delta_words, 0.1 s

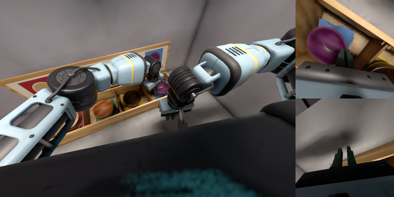R 98 401 178, 0 100 -1, -98 0 -20, 15. L 49 493 397, 16 99 5, -75 16 -65, 5. Base. Head -12 55. Camera 551, 0 82 57, 100 0 0

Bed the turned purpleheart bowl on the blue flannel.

R right 0 L right 1 down 5 close 5 B500500500
